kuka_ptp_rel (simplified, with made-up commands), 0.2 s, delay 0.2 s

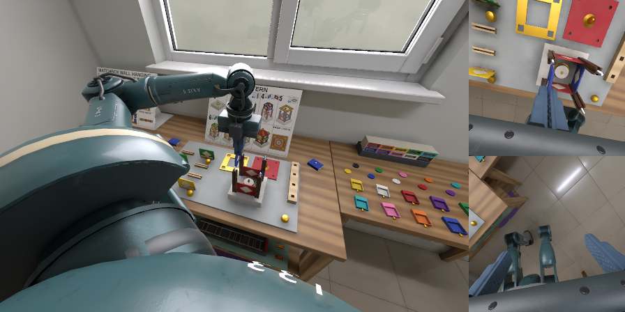R joints 144 48 -113 110 -52 97 -123, 361 -208 382, 0 0 -100, 0 -100 0, 110. L joints 84 80 -77 122 -87 97 72, 358 350 196, 0 0 -100, 50 -86 0, 2. Torso joints 335. Base. Head 48 42. Camera 85 63 530, 49 56 -67, 75 -66 0

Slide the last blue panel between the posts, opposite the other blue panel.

L: PTP_REL {A1 -0.10, A2 0.05, A3 -0.06, A4 0.06, A5 -0.09, A6 -0.13, A7 0.00}
L: GRIP(0.0)
